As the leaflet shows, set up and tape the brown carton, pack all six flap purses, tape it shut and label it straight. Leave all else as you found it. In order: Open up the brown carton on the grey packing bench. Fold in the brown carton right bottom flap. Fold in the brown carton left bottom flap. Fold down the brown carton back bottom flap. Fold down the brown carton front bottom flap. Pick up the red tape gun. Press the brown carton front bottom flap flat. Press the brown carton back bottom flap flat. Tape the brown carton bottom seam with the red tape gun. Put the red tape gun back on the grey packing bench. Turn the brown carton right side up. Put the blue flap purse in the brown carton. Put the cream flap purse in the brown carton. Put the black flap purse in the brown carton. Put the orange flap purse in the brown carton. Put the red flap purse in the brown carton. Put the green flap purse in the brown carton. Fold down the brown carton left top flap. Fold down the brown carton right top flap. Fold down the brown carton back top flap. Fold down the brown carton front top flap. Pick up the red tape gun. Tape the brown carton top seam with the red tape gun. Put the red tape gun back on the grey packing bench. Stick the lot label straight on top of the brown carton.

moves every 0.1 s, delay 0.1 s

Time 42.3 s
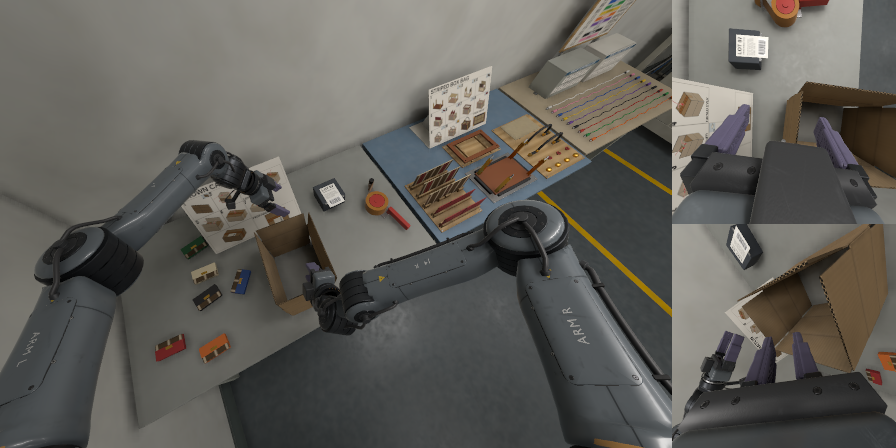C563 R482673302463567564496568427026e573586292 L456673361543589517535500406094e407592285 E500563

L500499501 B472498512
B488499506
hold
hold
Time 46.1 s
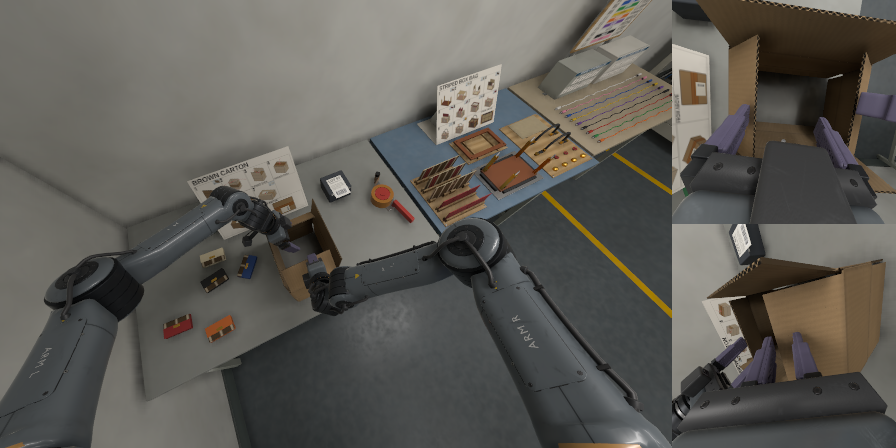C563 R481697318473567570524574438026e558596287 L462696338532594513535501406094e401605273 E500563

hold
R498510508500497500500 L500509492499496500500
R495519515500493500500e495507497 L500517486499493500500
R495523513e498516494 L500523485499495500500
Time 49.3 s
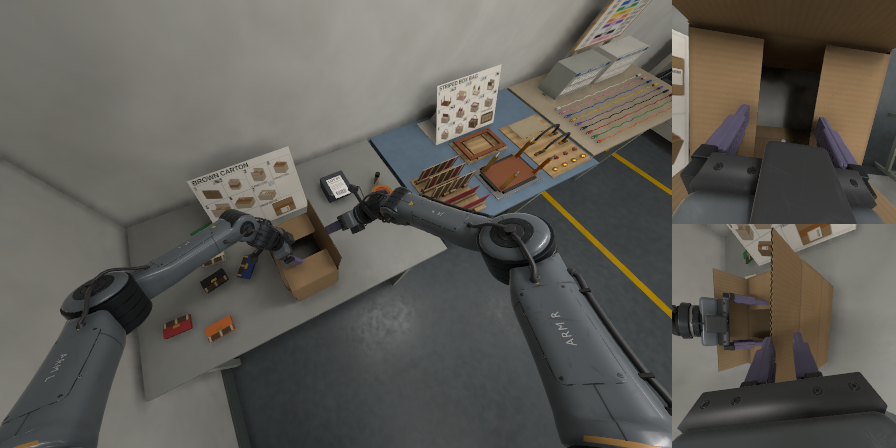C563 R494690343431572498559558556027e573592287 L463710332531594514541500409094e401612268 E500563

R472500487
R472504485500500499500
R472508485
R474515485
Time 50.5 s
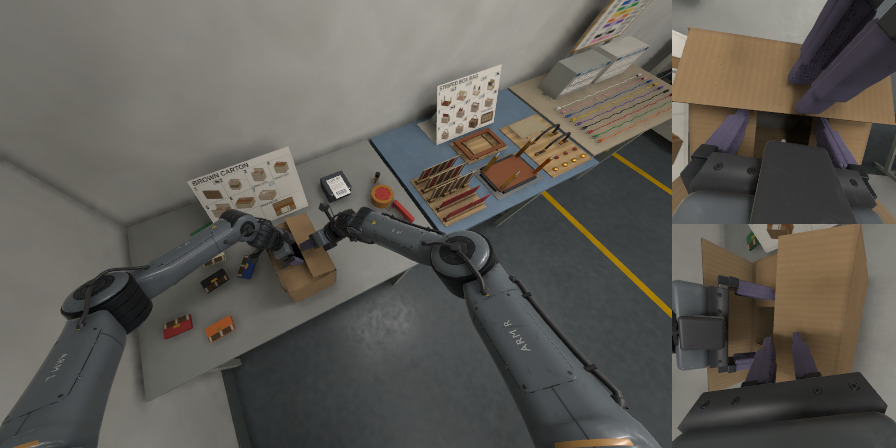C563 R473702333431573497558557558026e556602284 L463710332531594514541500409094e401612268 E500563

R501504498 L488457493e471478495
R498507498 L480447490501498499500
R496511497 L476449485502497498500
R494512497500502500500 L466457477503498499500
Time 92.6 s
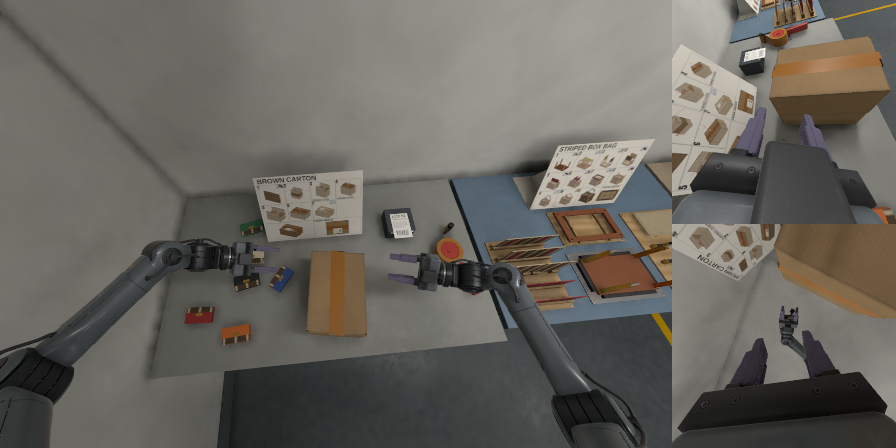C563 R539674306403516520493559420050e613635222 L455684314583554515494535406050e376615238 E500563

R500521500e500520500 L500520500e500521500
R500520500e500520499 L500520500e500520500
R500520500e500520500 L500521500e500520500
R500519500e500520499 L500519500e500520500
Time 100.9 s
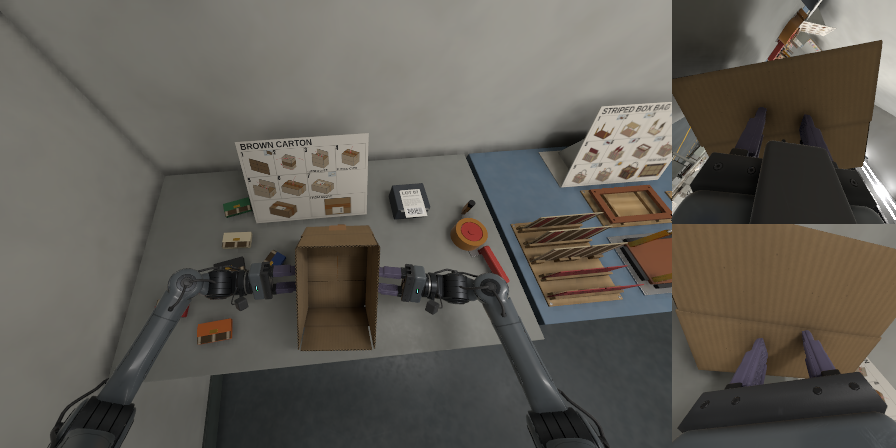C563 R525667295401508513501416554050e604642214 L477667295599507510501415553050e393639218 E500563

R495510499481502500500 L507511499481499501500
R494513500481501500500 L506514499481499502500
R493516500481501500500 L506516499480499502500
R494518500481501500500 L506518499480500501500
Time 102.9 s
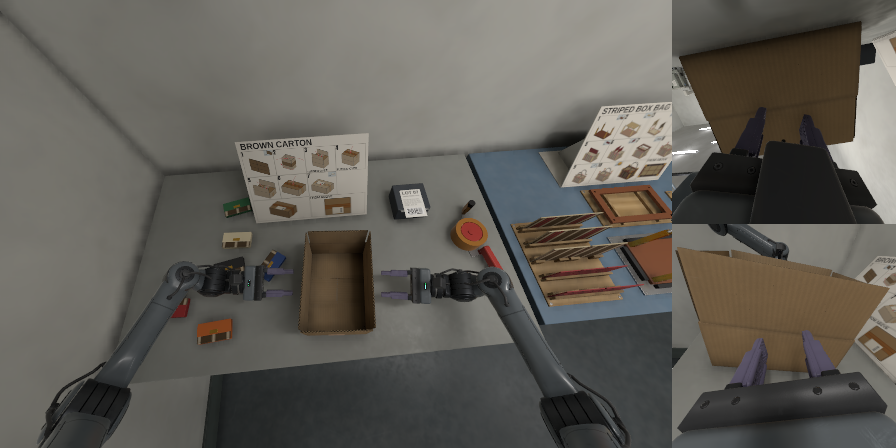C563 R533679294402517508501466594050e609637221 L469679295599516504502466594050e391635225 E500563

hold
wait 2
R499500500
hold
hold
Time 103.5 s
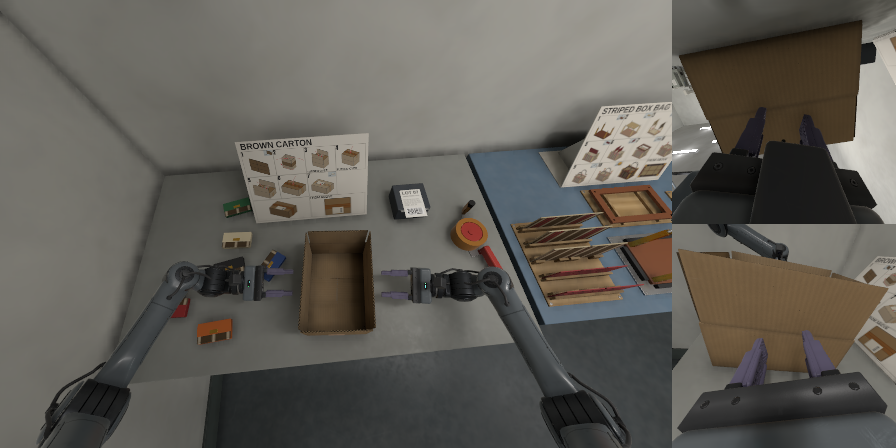C563 R533679294402516507501466594050e609637221 L469679295599516504502466594050e390635225 E500563

hold
R500498500 L500498500
R500495500e500495499 L500495500e500495500
R500490500e500489499 L500490500e500488500
R500484500e500483499 L500484501e500483500
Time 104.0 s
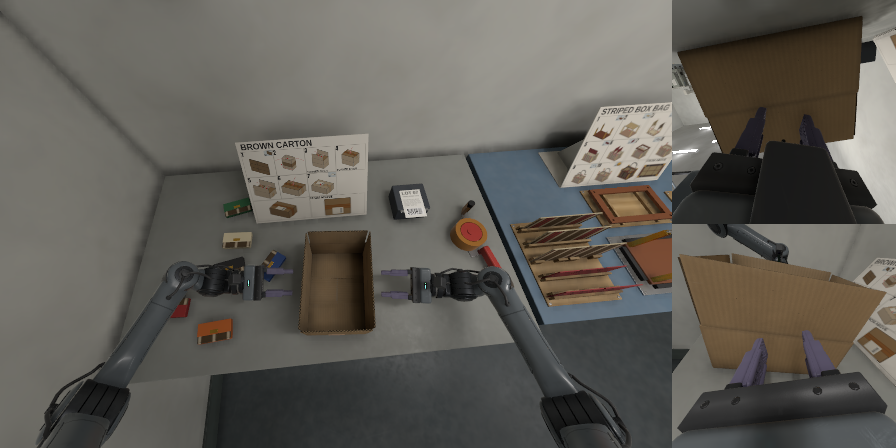C563 R533678294402516507502466594050e609638221 L469678295599516504502466594050e390636225 E500563

R500480500e500481499 L500479501e500481499
R500476500e501480498 L500475500e499480498
R500476500e501480498 L500476499e499480498
R500479500e500480499 L499479500e500480499
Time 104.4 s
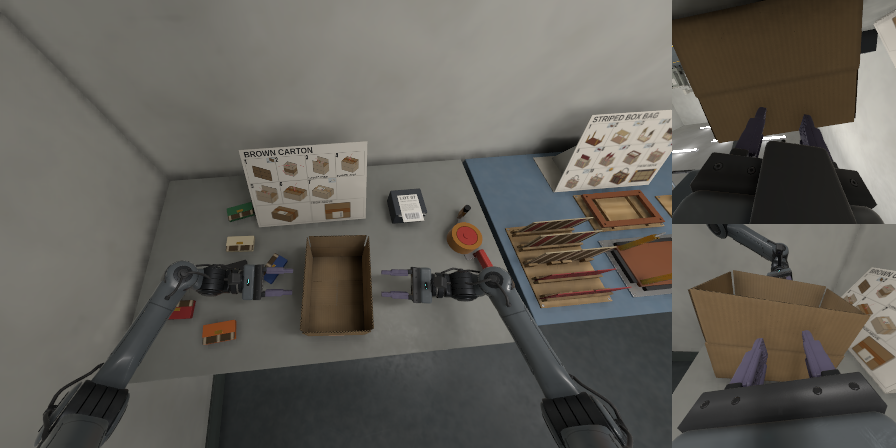C563 R533677294402516508502466594050e610638221 L469677295599516504502465594050e390636225 E500563

R500480500e500480499 L500480500e500480500
R500481500e500480500 L500482500e500480500
R500481500e500480500 L500481500e500480500
R500481500e499480500 L500481500e501480500
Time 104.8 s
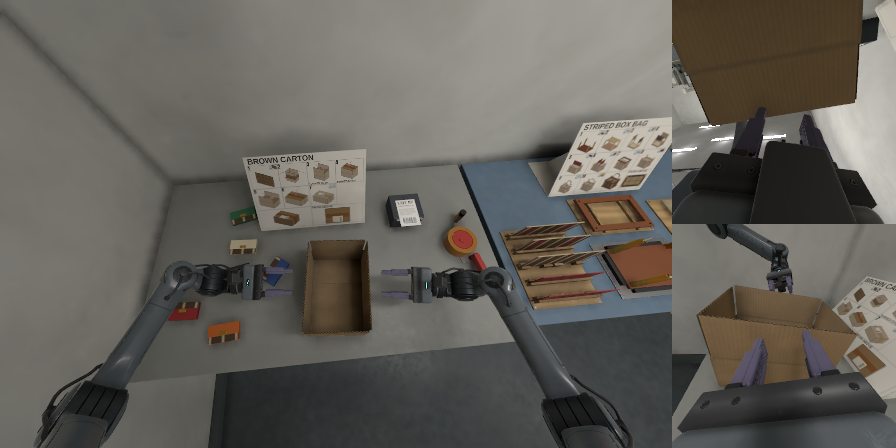C563 R533677294402516508502466594050e610638220 L469677295599516504502466594050e390636225 E500563

R499480500e500480500 L500480500e500480500
R500479500e500480499 L500479500e500480499
R500480500e500480499 L500481500e500480500
R500481500e500480500 L500481500e500480500
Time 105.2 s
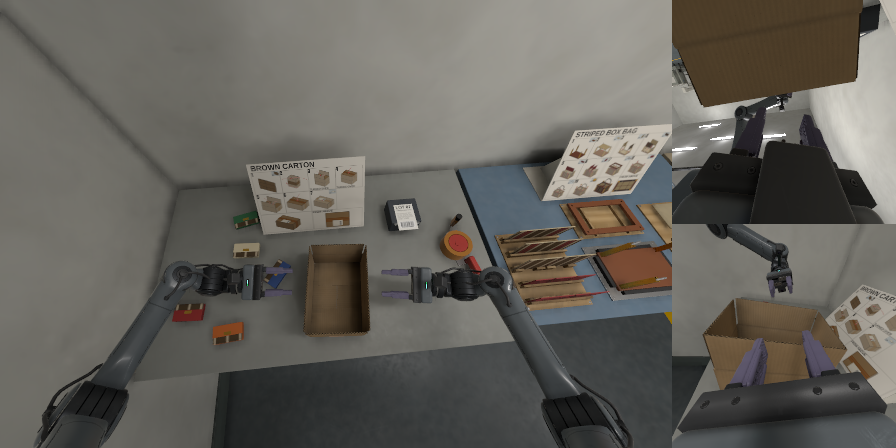C563 R533677294402516508502466594050e610638220 L469677295599516504502466594050e390636224 E500563

R500481500e500480500 L500480500e500480500
R500480500e500480500 L500480500e500480500
R500480500e500480499 L500480500e500480500
R500481500e500480499 L500481500e500480500
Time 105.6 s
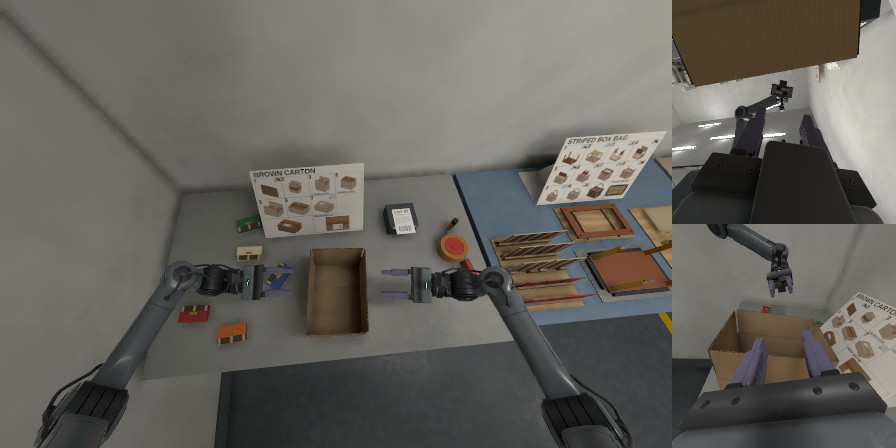C563 R533677294402516507501466594050e610638220 L469677295599516504502466594050e390636225 E500563

R500481500e500480500 L500481500e500480500
R500480500e500480500 L500480500e500480500
R500482500e499480500 L500482500e501480500
R500487500e498481502 L500487500e502481502
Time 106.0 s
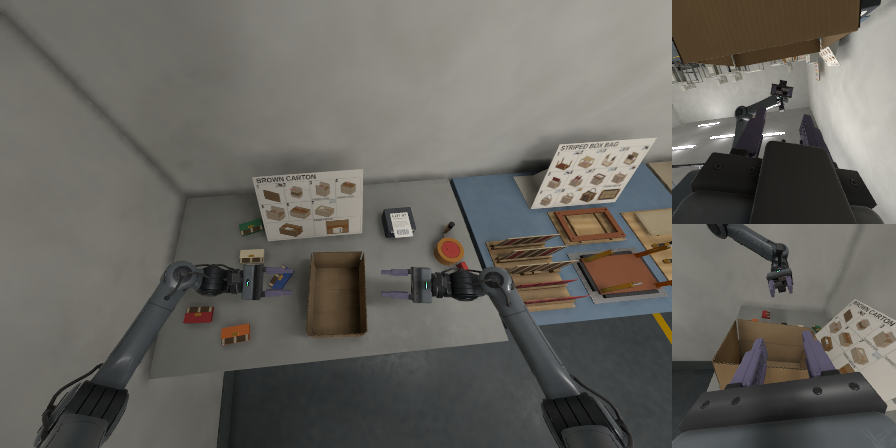C563 R533677294402516507502466594050e610638221 L469677295599516504502465594050e390636225 E500563

R500492500e499488501 L500493500e502488502
Re500496500 Le500496500
hold
L500499500
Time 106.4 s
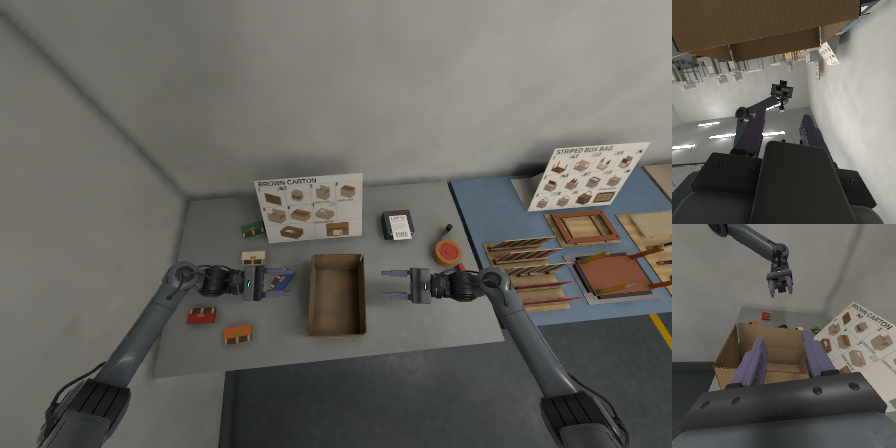C563 R533679294402516507501466594050e609637221 L469679295599516504502466594050e390635225 E500563

hold
R500500500
B500500498
B499503490
B497507477
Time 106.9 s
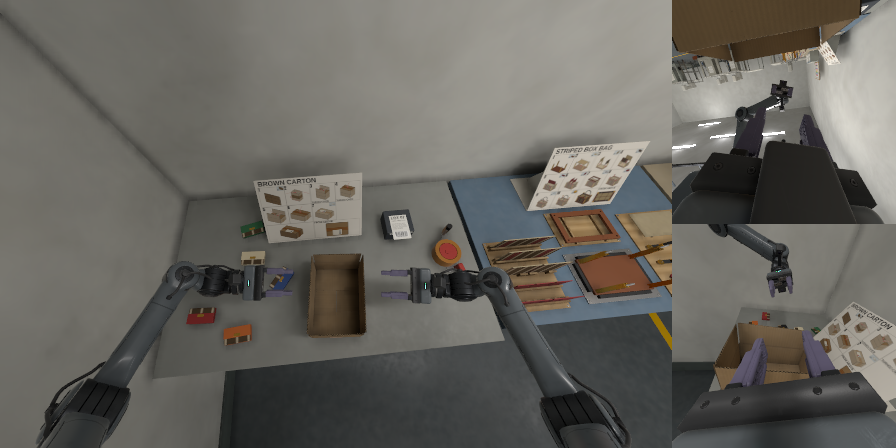C563 R533678294402516507501466594050e609637222 L469679295599516504502466594050e390635225 E500563

B495512463
B494516451
B494519442
B493522434
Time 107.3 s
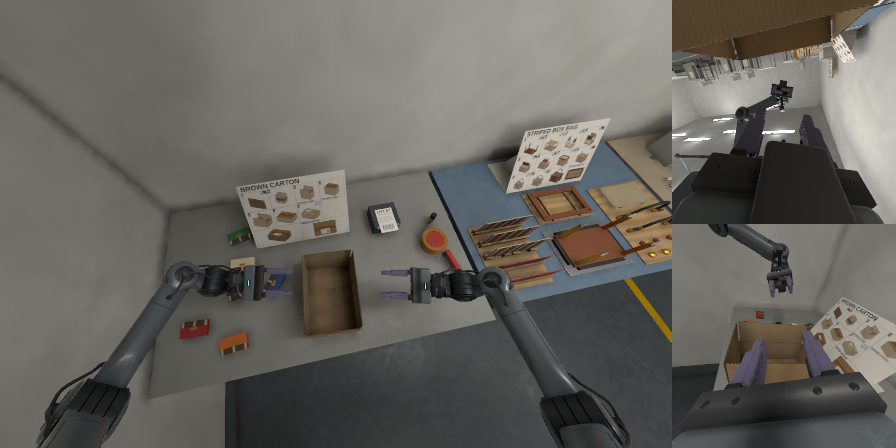C563 R533679294402516507501466594050e610637224 L469679295599516504502466594050e391635223 E500563

B492523429
B492524427
B493524428
B493522431
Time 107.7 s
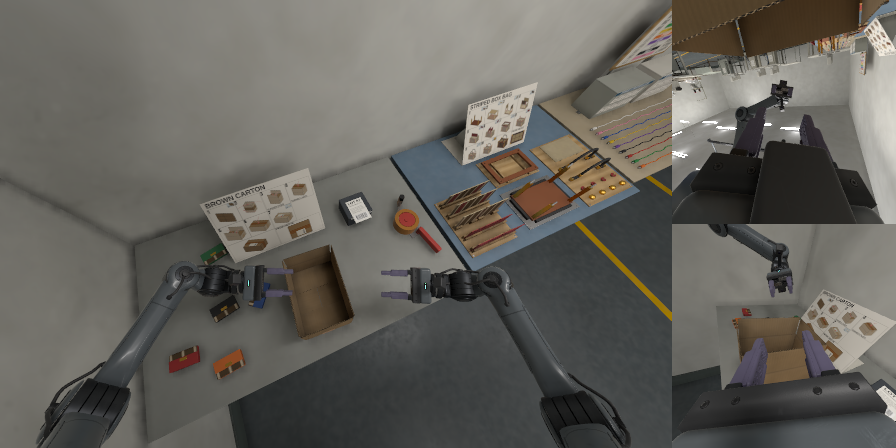C563 R533678294402516507501466594050e610637225 L469679295599516504502466594050e391635223 E500563

B493520436
B494518445
B495515455
B496511467
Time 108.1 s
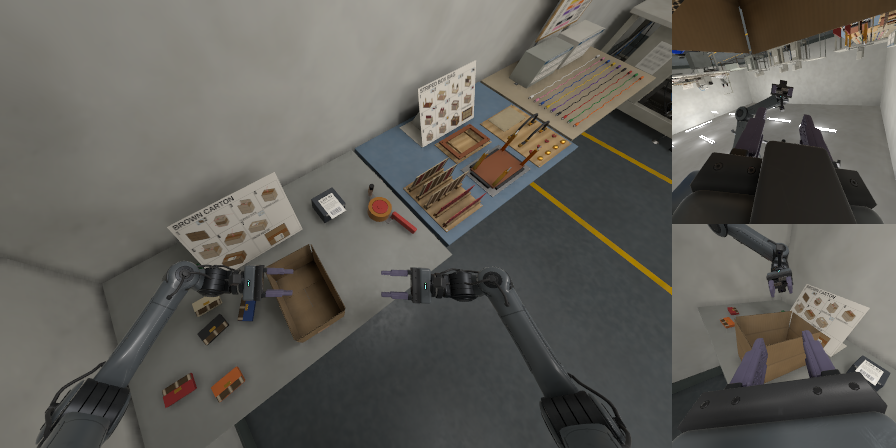C563 R533679294402516507502466594050e610637223 L469679295599516504502466594050e391635224 E500563

B498506481
hold
hold
hold
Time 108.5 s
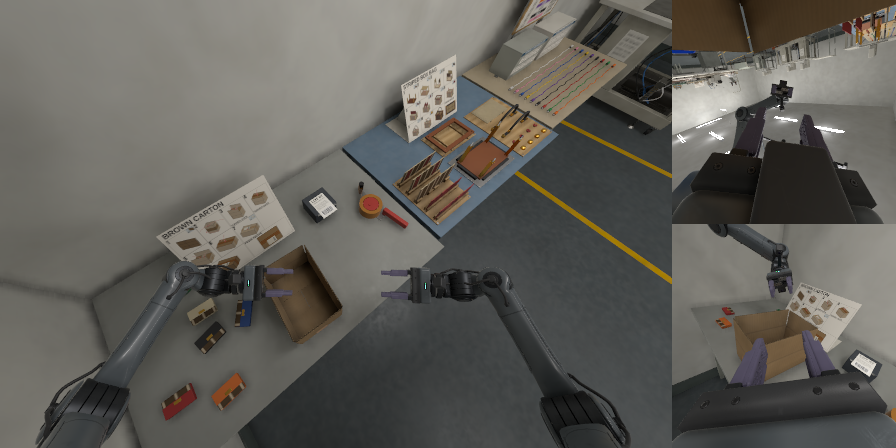C563 R533678294402516508502466594050e609637221 L469679295599516504502466594050e390635225 E500563

hold
L494503495510497506526
L489506489521494513500
L486508485524493516500
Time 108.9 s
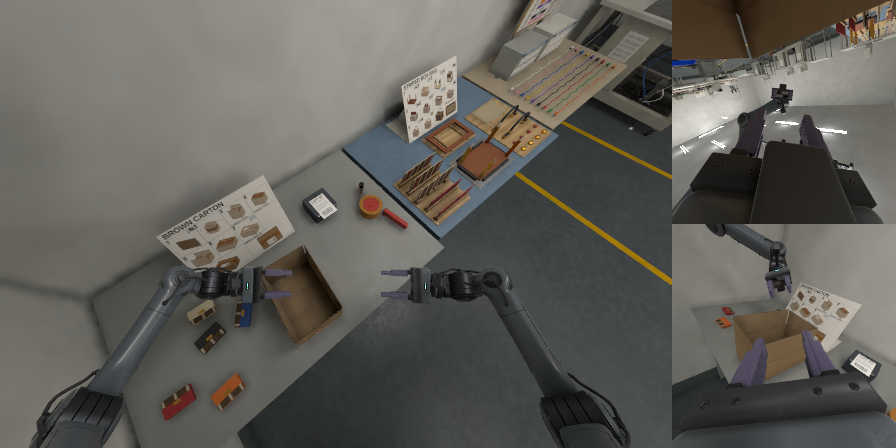C563 R533678294402516507501466594050e609637221 L467680294597522509502456590050e389635222 E500563

L486507488524493516500
L486507490523494517500
L486508489522494519500
L486508489520495521500
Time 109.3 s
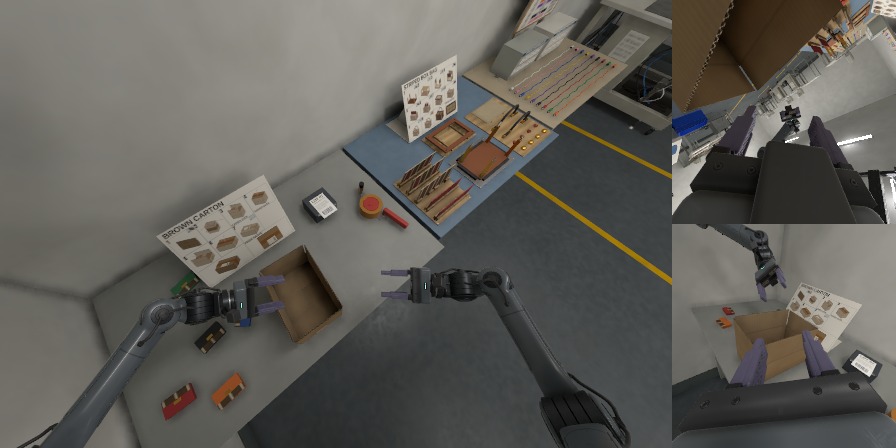C563 R533678294402516507501466594050e609637221 L461683288587539529510428569076e382631202 E500563

L485509489519495522500
L485509490518496523500
L484509490516496524500
L484510490514497525500
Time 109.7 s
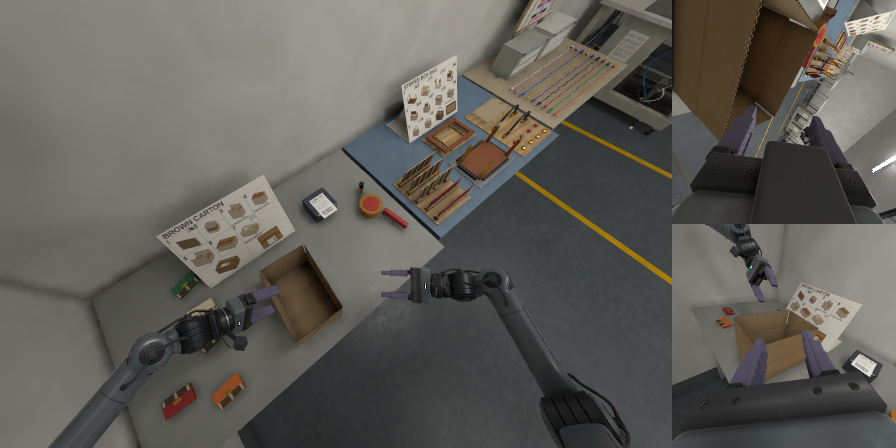C563 R533678294402516507501466594050e609637221 L455687284568556547533419548076e379625187 E500563

L483511490511497526500
L483512490509498528500
L483512490506499529500
L482513491503499529500
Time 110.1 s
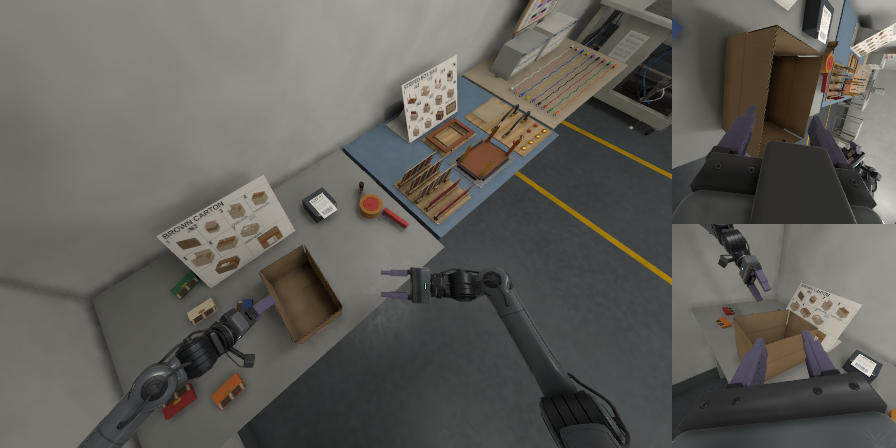C563 R533678294402516507501466594050e609637221 L447692279540570559563432537076e380621176 E500563

L482514492501499529500e517510489
L482517492497500529500e519515495
L481518492493501529500e520520503
L480521494489502527500e516522515
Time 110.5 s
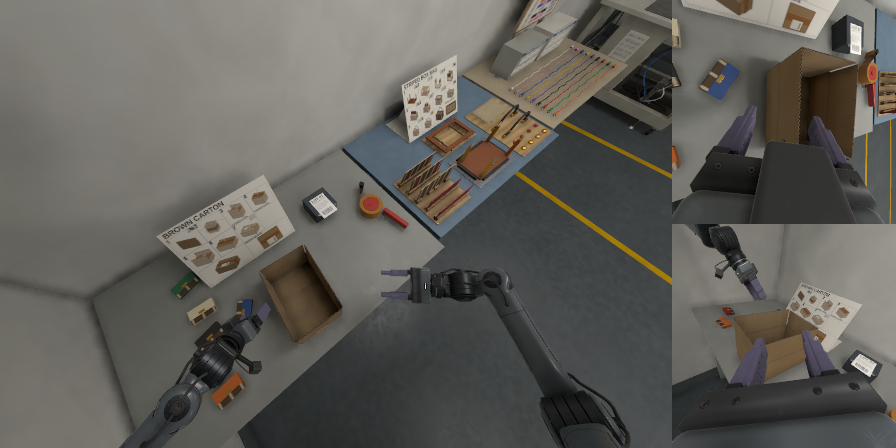C563 R533679294402516507501466594050e609637221 L438698275507581558586466538076e387625171 E500563

L480524495484503525500
L478528498480504521500
L478532501478505517500e514521530
L477535506478507511500e536527512
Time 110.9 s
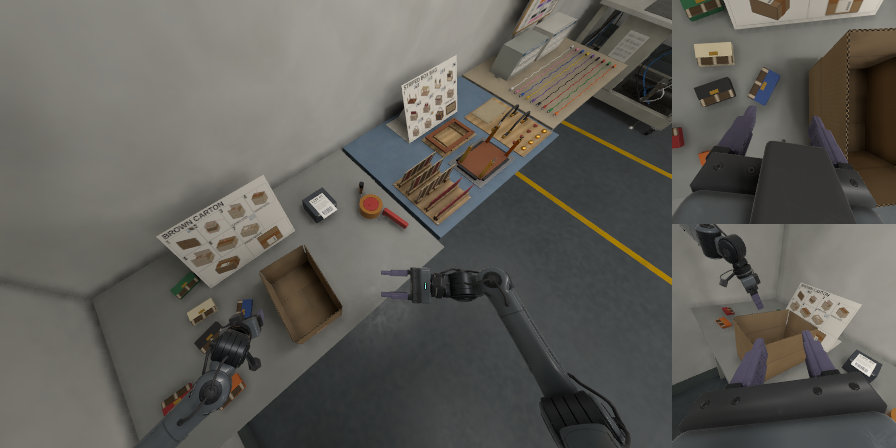C563 R533678294402516507502466594050e609637221 L429709273480591536593507535076e391634181 E500563

L478537508478508504500
L476540510479509497500
L474542514483510492500
L473545516488510487500
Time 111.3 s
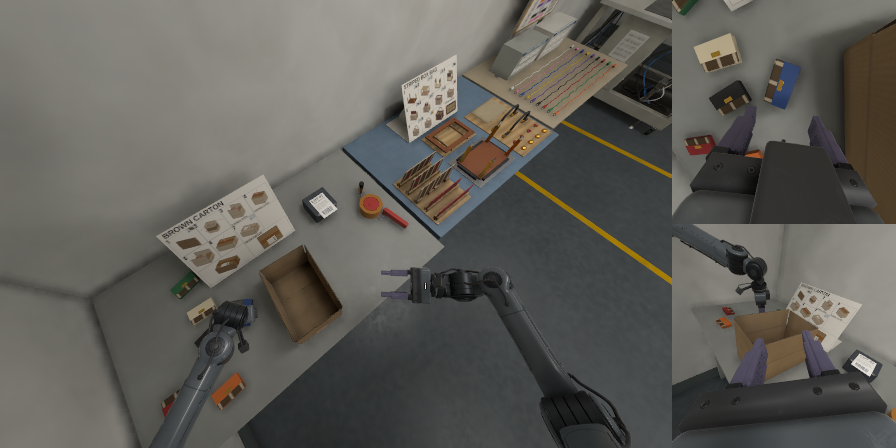C563 R533678294402516507501466594050e609637221 L418726277480598509597518518076e413646185 E500563

L473545517492510483500
L483530512496507487500
L494511505
hold
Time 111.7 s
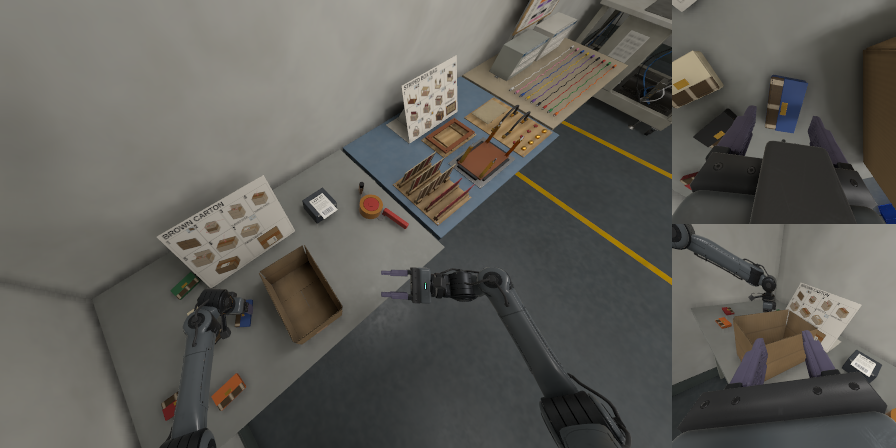C563 R533678294402516508502466594050e609638221 L410742283500600500600500505076e430653202 E500563

L499500499500500500500
hold
hold
hold
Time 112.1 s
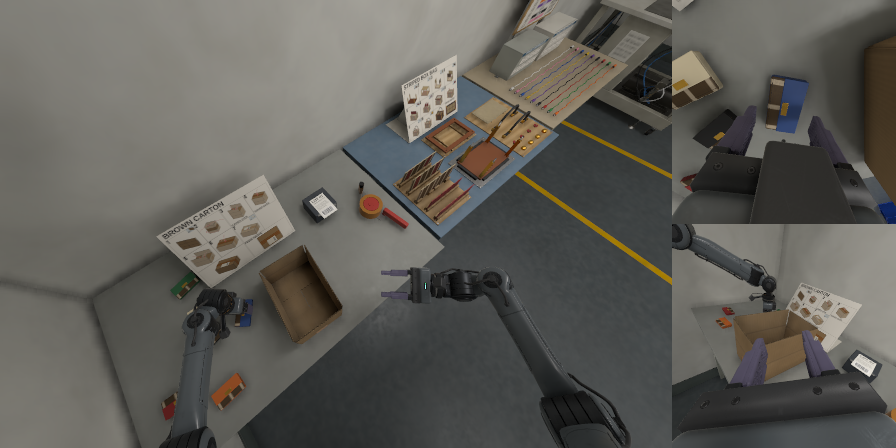C563 R533678294402516507501466594050e609637221 L410742283500600500600500504076e430653203 E500563

hold
L499499500
L499499500
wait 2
L500512500
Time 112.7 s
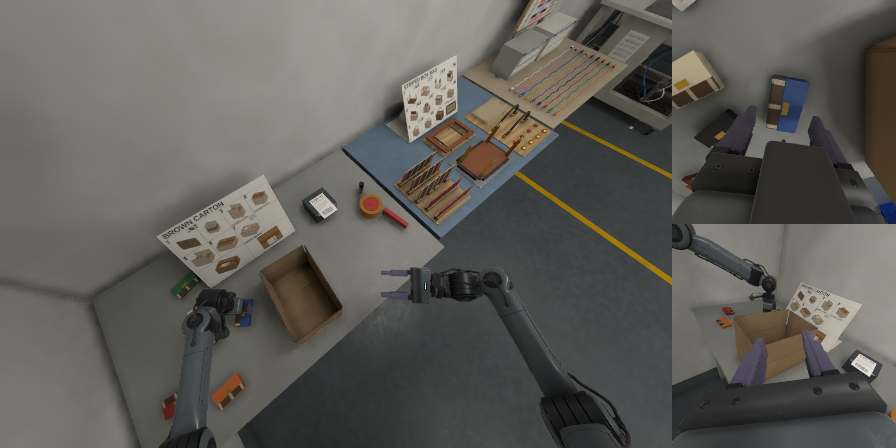C563 R533678294402516507501466594050e609637221 L409742283500600500600500504076e430653203 E500563

L500524500500499500500
L500528499
L501526499501499500500
L500516499
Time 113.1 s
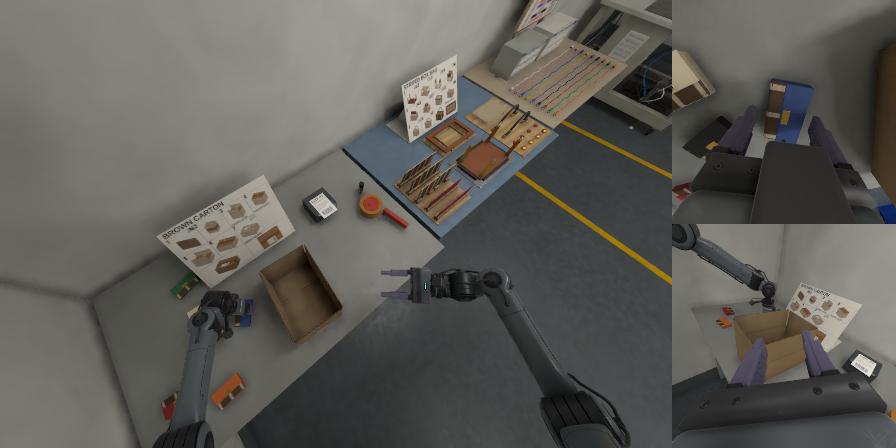C563 R533678294402516507501466594050e609637221 L409750283500600499600500505076e428652206 E500563

hold
hold
L501499500500500500496
L501500500
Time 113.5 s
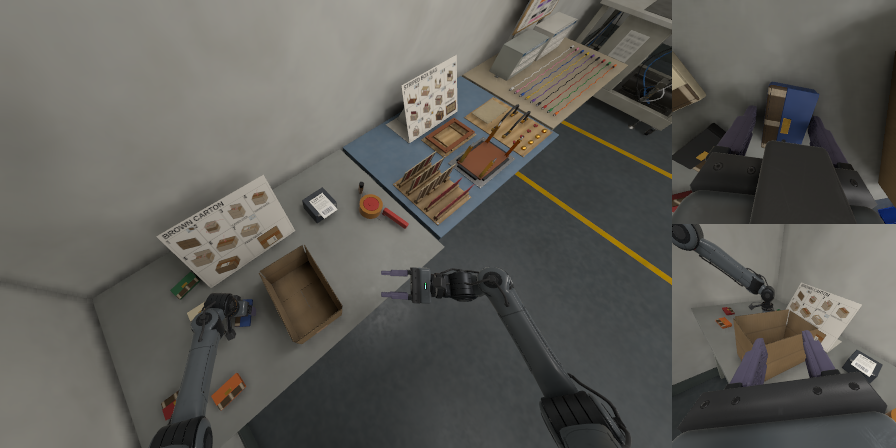C563 R533678294402516507501466594050e609637221 L409754283500600500600500506076e427652208 E500563

hold
hold
L500500500500500500496
hold
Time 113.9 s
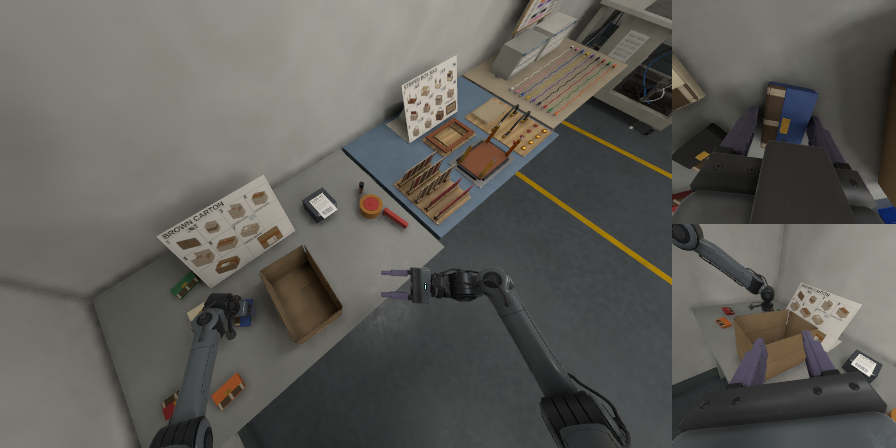C563 R533678294402516507501466594050e609637221 L410754283500600500600500506072e427652208 E500563

L500500500500500500496
hold
L500500500500500500496
hold
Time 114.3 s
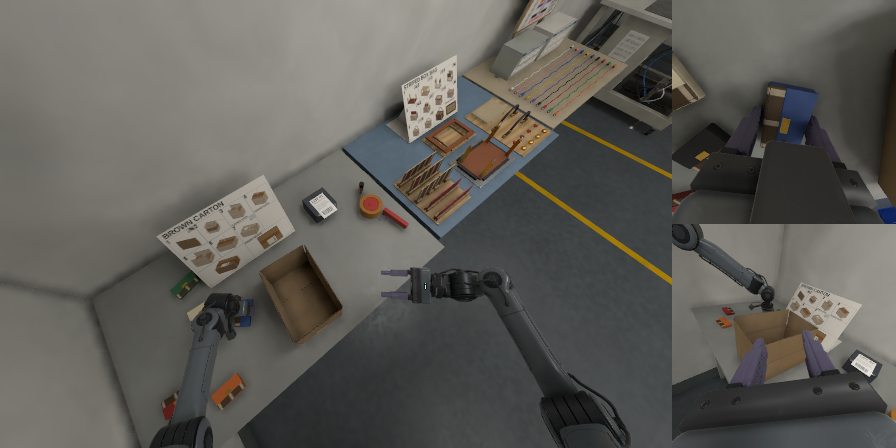C563 R533678294402516507501466594050e609637221 L410754283500600500600500506064e427652208 E500563

L500500500500500500496
hold
L500500500500500500496
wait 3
L501478501500503501500
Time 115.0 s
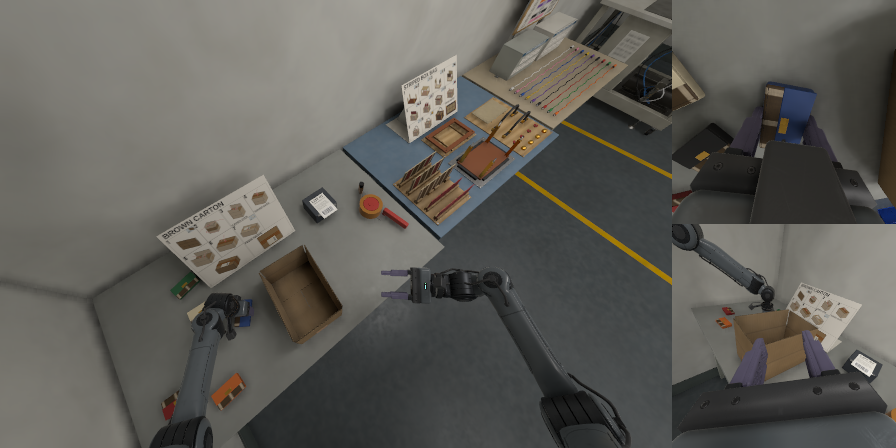C563 R533678294402516507501466594050e609637221 L410754283500600500600500506058e427652208 E500563

L502456503501507503500
L505446504502514505500
L509445506504520507500
L513445507506522506500
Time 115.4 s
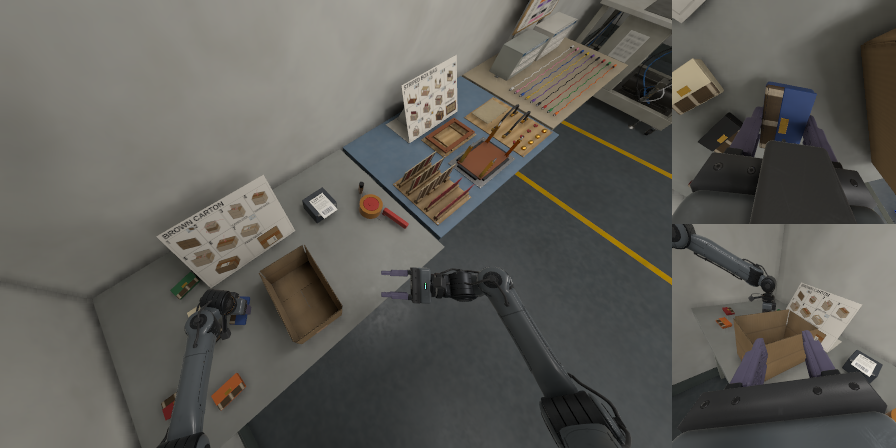C563 R533678294402516507501466594050e609637221 L411739284496600502600504495058e428652200 E500563

L518446508508522503500
L523449510510523500500
L527452511512523499500
L533456513514521497500
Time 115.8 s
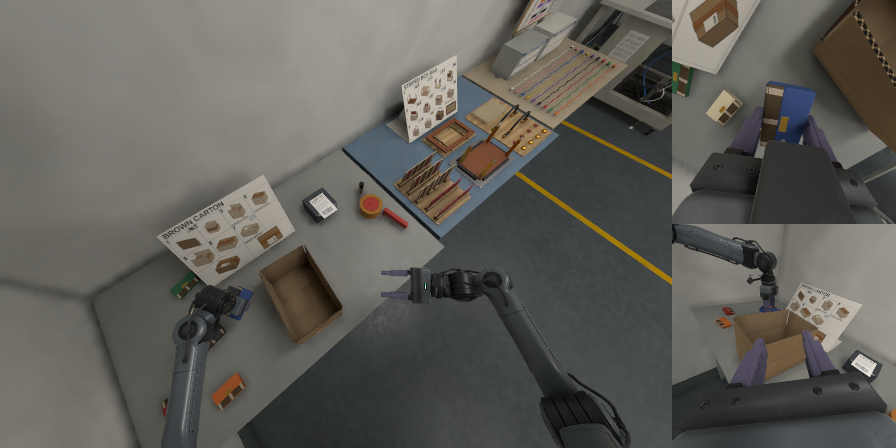C563 R533678294402516507501466594050e609637221 L418715287494598517592512463058e430651191 E500563

L540461515515521496500
L547469517514520496500
L551477518512519497500
L554487520508517499500
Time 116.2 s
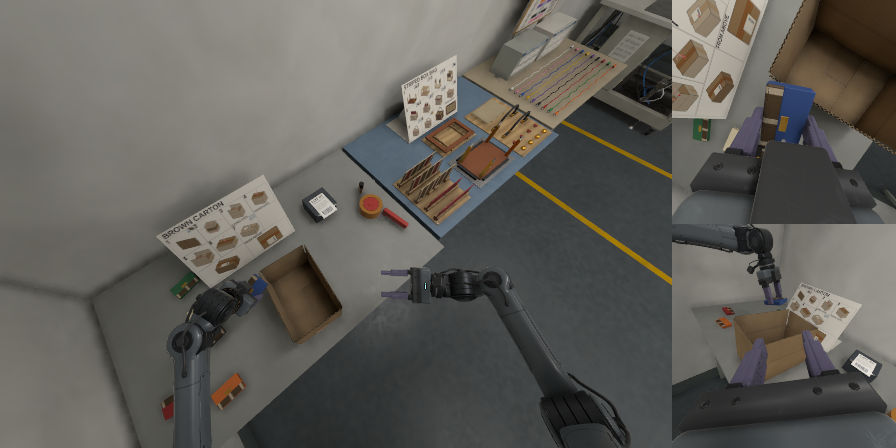C563 R533678294402516507501466594050e609637221 L435698294506593537577519439058e439651187 E500563

L554497520503515502500
L552505520498513504500
L547509519495511506500
L529506512496506504500
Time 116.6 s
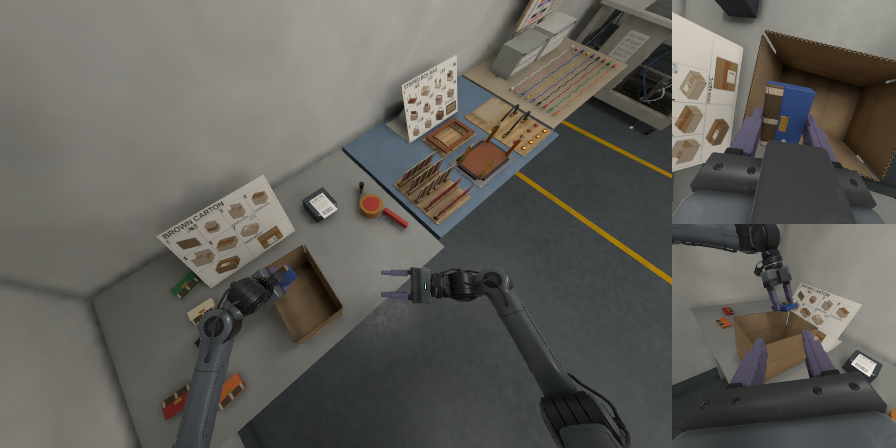C563 R533678294402516507502466594050e609637221 L459696302513591539560524424058e431652195 E500563

L509502503
L500501498500500500500
L500500500
hold
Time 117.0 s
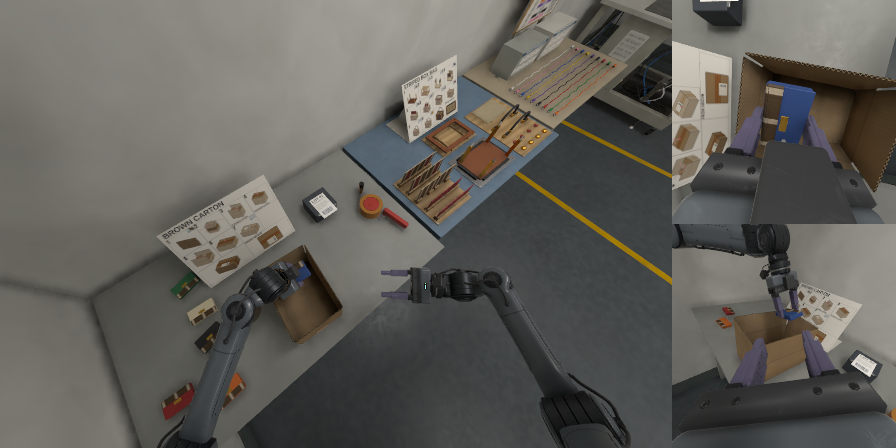C563 R533678294402516507501466594050e609637221 L466698305512593536555524420058e429653203 E500563

L500503501499500500500
L502523502493500502500
L504544505486500505500
L506553506483500506500
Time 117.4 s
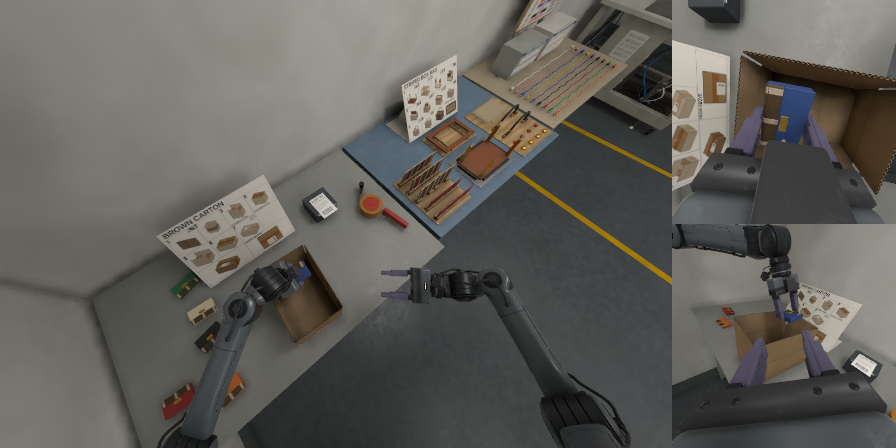C563 R533678294402516507501466594050e609637221 L466702306511594532555521419058e430653205 E500563

L505554506483500506500
L504554505486500504500
L502554505489500503500
L499554504493500503500
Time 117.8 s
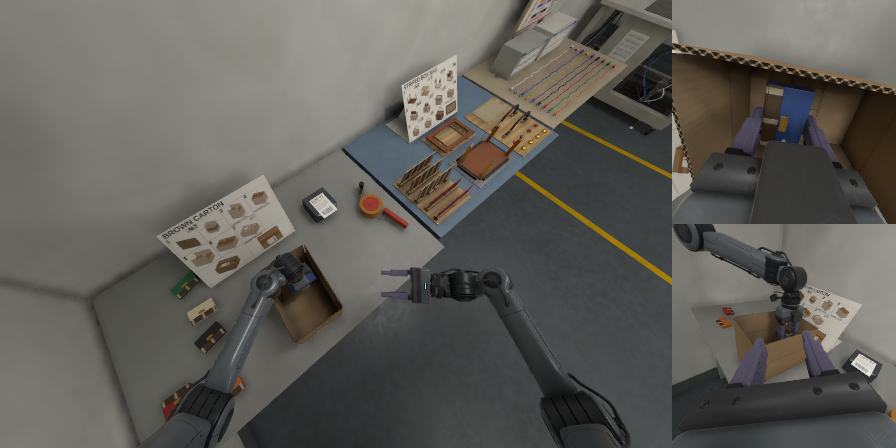C563 R533678294402516507502466594050e609637221 L469726309503600508554505416058e435651224 E500563

L499551504496500502500
L498542503
L498531501500500500513
L499516500
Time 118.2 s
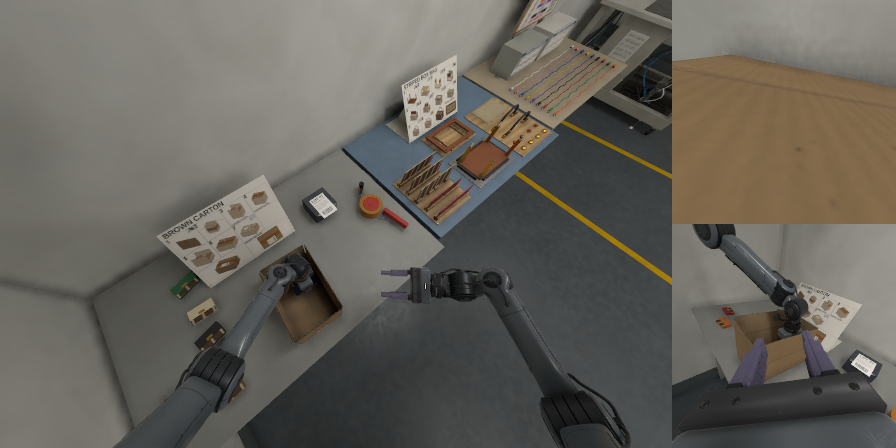C563 R533678294402516508502466594050e609637221 L468748310500600500554500416058e439646240 E500563

hold
hold
hold
L500501499
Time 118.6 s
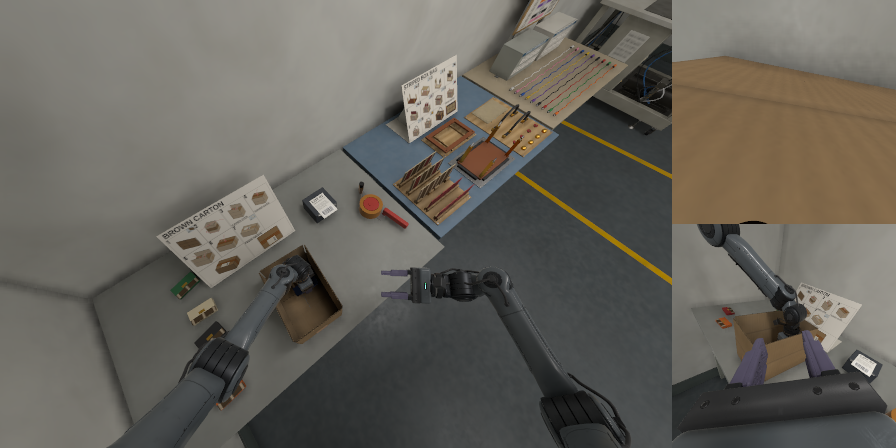C563 R533678294402516507501466594050e609637221 L468752311500600500554500416067e441645243 E500563

hold
hold
L501477498
L502454497501500499500
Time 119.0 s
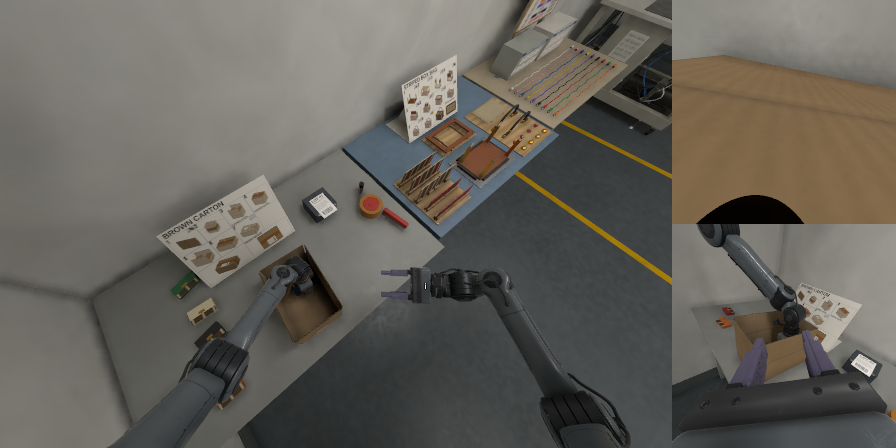C563 R533678294402516507501466594050e609637221 L468751310500600500554500416071e441645242 E500563

L500444495504500498500
L500440495508500497500
L499438495514500496500
L497438494520500494506
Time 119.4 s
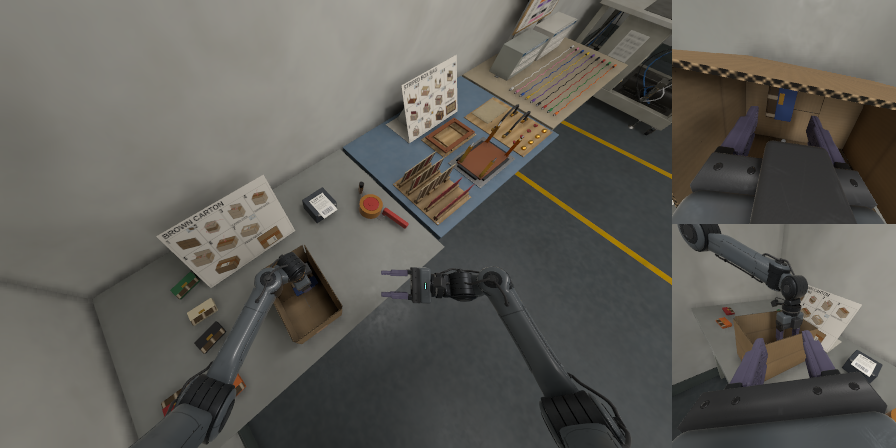C563 R533678294402516507501466594050e609637221 L469726309504599510554506416071e435651226 E500563

L489441490520498499500
L481446486516495506500
L468457480508493512500
L453470473499491516500
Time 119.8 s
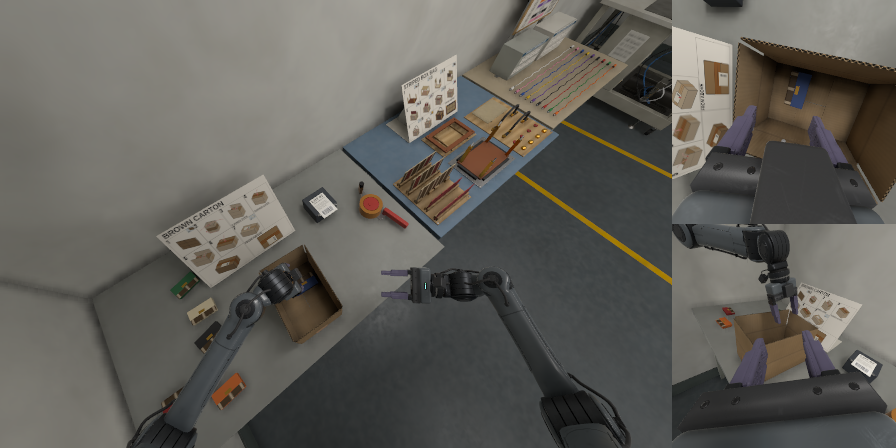C563 R533678294402516507501466594050e609637221 L462701303499594535556529423077e419651209 E500563

L445486474492492513500
L441499478489494506500
L441511481488497500500
L441518484488499497500
